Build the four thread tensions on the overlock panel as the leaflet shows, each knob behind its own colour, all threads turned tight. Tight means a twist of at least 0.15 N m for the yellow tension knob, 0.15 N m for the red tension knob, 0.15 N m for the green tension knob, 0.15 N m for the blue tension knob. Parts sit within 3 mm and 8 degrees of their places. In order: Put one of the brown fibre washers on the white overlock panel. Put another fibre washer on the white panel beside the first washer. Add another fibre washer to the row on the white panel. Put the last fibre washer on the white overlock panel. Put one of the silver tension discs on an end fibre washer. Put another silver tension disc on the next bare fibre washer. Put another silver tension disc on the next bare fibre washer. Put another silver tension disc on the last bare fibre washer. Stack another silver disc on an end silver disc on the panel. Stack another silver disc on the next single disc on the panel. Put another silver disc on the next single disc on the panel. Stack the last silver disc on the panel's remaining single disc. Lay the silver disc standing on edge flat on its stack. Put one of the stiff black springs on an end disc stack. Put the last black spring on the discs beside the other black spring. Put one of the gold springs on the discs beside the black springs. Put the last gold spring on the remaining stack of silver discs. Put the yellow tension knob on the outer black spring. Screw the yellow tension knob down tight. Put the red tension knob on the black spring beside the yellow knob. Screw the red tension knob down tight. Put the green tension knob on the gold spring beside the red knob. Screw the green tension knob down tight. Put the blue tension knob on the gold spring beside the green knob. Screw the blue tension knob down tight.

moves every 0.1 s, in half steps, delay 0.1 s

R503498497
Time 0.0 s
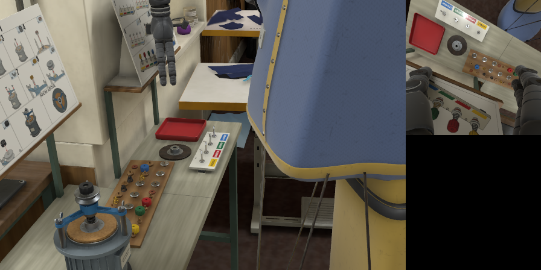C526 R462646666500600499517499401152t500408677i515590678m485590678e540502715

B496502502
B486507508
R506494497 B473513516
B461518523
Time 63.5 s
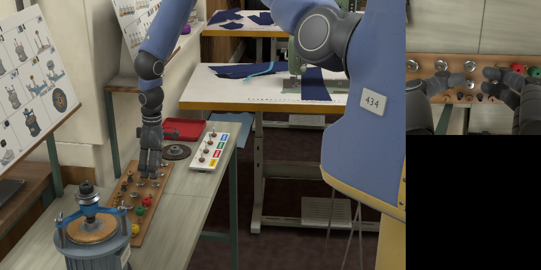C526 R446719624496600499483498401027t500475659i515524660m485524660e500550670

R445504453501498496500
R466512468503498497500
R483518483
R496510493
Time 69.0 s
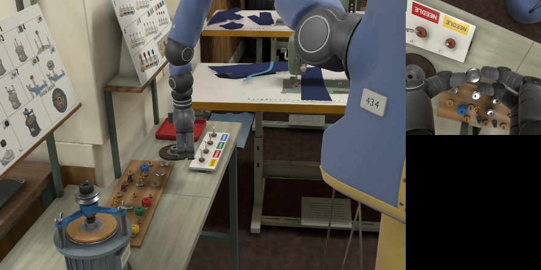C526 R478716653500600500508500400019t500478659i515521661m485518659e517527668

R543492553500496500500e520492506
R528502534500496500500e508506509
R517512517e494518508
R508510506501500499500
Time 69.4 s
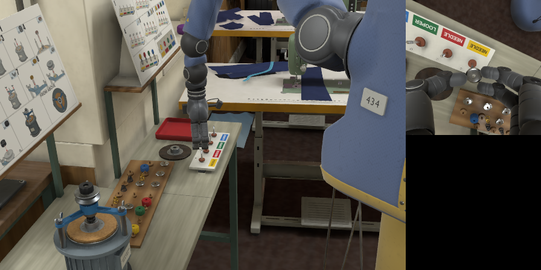C526 R487715665500600500512500401019t500478659i515521661m485518659e522523668

hold
hold
hold
hold
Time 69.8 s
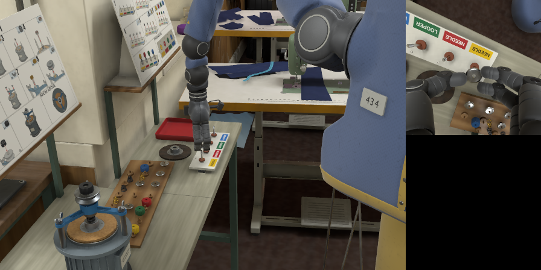C526 R488716666500600500512500401019t500478659i515521661m485518659e522524668

hold
R500498497
R499498496
R500498497
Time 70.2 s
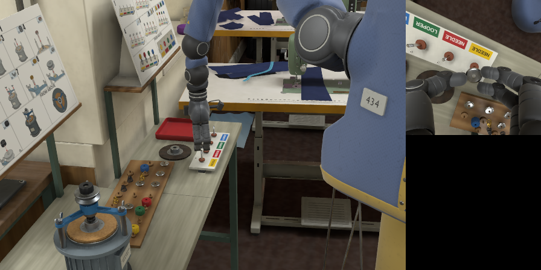C526 R488716665500600500512500401019t500478659i515521661m485518659e522524668

hold
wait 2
R501504499
R501510499
R500510497
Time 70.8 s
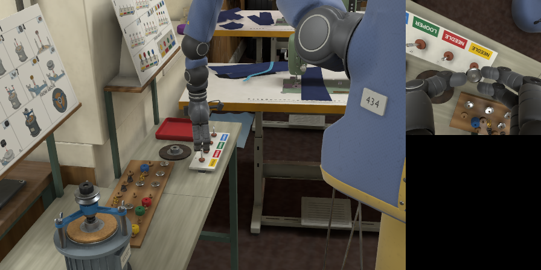C526 R488717665500600500512500401019t500478659i515521661m485518659e521525669

R500506497
R501506499
R501506499
R501508499
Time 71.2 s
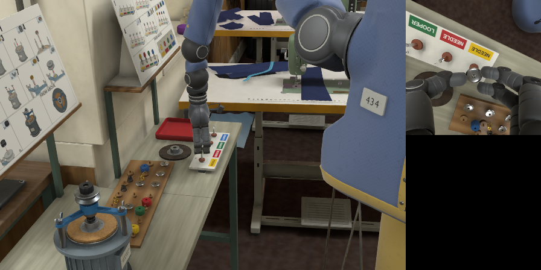C526 R488720665500600500512500401019t500478659i515521661m485518659e520527669

R501510499
R501516499
R501522499
R501524499
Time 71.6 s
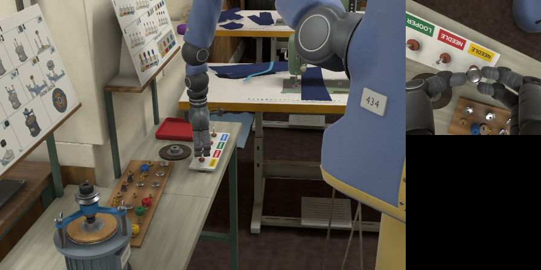C526 R488723665500600500512500401019t500478659i515521661m485518659e517531670

R501524499
R501514499
R501506499i500497498m500499500
Rt500501500i500499500
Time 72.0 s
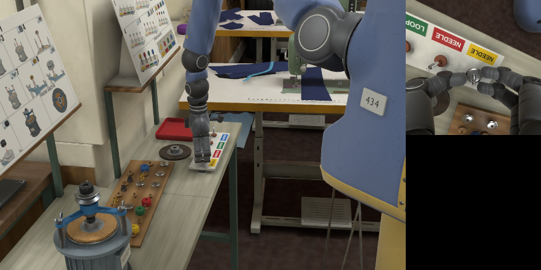C526 R488728665500600500512500401019t500478659i515521661m485518659e515534671

Rt500499500i500501500m500501500
Rt500497500i500502500m500502500
Rt500496500i500504500m500504500
Ri500503500m500505500
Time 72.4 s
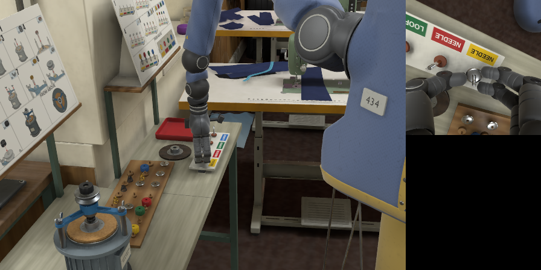C526 R488728665500600500512500401021t500477660i515522661m485518659e515534671

Rt500499499m500505500
hold
hold
hold
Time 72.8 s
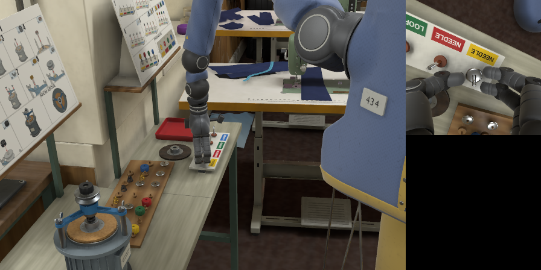C526 R488728665500600500512500401028t500474659i515525661m485524660e515534671

R501484499
R501470499
R500456497
R499448493i500499500
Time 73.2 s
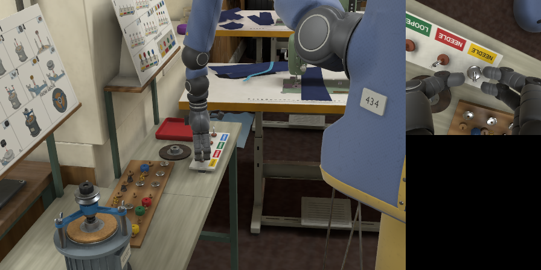C526 R487723665500600500512500401028t500474659i515525661m485524660e518529670

R488456476
R470470451500502500500e500498497
R453488429500506500500
R440500413500508500500m500500501
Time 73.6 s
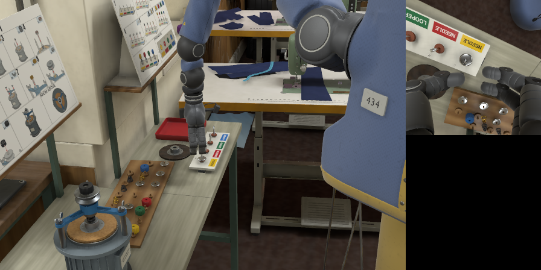C526 R483716658500600500511500401028t500474659i515524661m485524660e520525668

R439506406500508500500
R440504404500508500500
R440502404500508500500
R439502406500510500500
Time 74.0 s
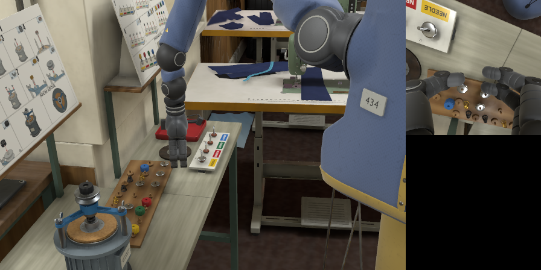C526 R467717635500600500503500400028t500474659i515524661m485524660e510535668

R439504406500512500500
R439504406500510500500e452572505
R440504407500510500500e452580505
R440504407500510500500
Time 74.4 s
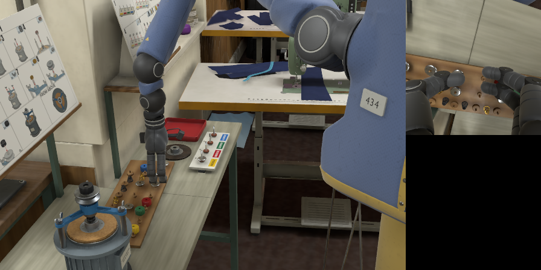C526 R455718617500600500496500400028t500474659i515524661m485524660e502545669

R440504407501510501500
R440502407500508503500
R443502410499508501500
R447502417500506500500
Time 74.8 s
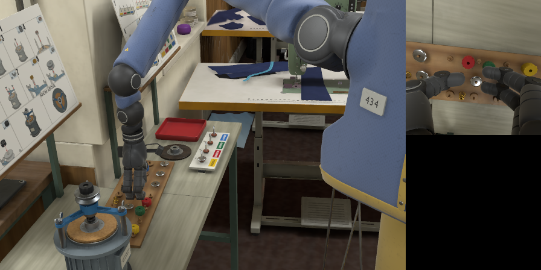C526 R441719596500600500489500401028t500474659i515524661m485524660e490563668

R456504429501504501500
R465506442501504501500
R479512462
R490516481
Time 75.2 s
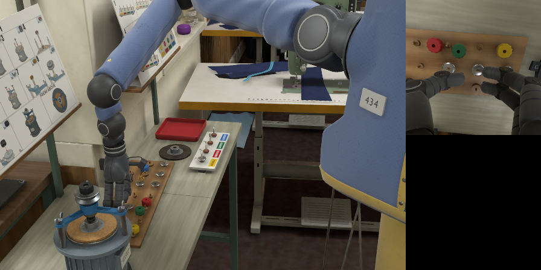C526 R431721582500600500485500401028t500474659i515524661m485524660e481582664

R497510494
hold
R504496499
hold
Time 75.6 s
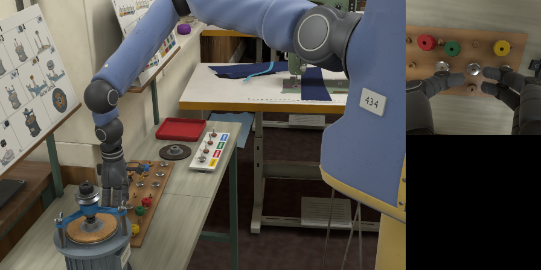C526 R430723581500600500485500401028t500474659i515524661m485524660e479586663

hold
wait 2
R504496501
hold
hold
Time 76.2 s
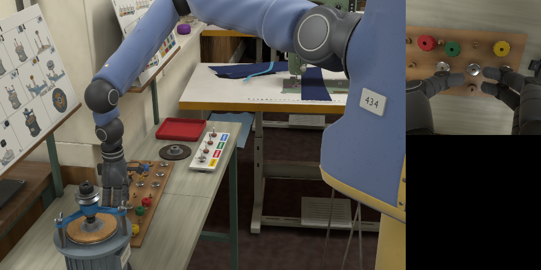C526 R430723581500600500485500401028t500474659i515524661m485524660e479586663

hold
R503506497
R504516499
R504520499
R503520500
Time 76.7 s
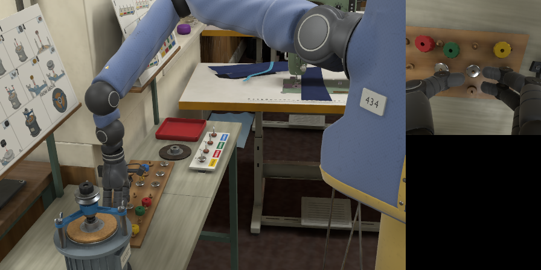C526 R431725581500600500485500401028t500474659i515524661m485524660e479587663

R503516500
R503512500
R503506500
R501502499
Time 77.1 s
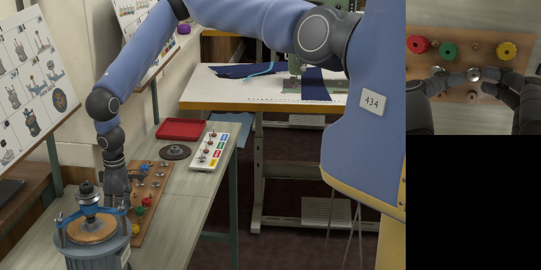C526 R431730581500600500485500401028t500474659i515524661m485524660e478590662

hold
Rt500505500i500494500m500495500
hold
Ri500494499m500494499
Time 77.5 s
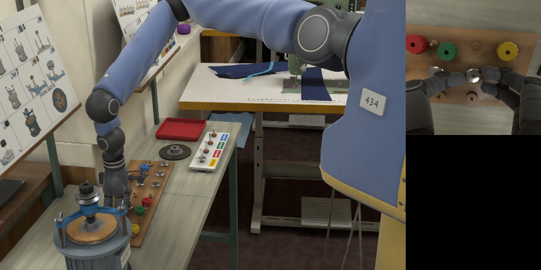C526 R430730580500600500485500401026t500475659i515523661m485523660e478590662

Rt500499500i500499499m500494500
R504498499m500495500
Rt500500499i500498499m500500499
Rt500503498i500497499m500500499
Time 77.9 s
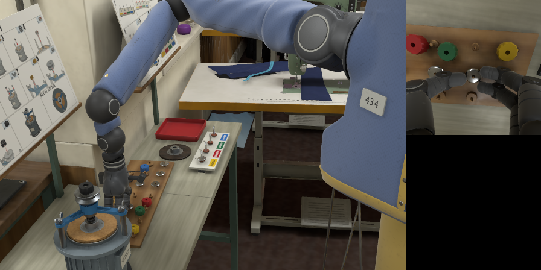C526 R431730580500600500485500401020t500476659i515520660m485517661e478590662

hold
Rt500503499
hold
hold
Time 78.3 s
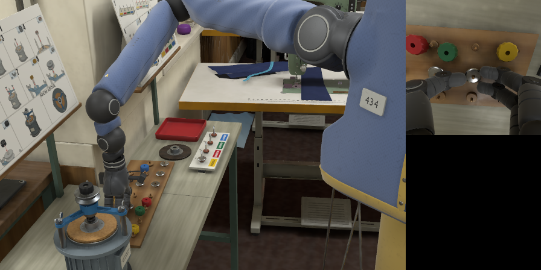C526 R431730580500600500485500401020t500476659i515520660m485517660e478590662

R503490500m500499500
R503484500
R503476500m500499499
R504472501
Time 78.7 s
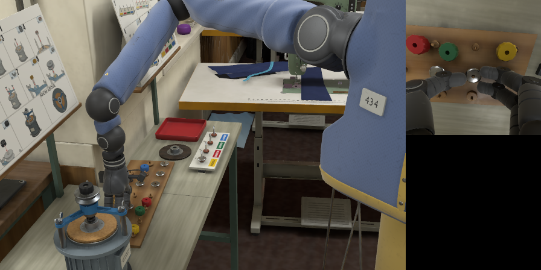C526 R431729581500600500485500401020t500477659i515520661m485517660e479589662

R511470514500498500500
R521468533500496500500
R537474559500492500500
R551484578500488500500
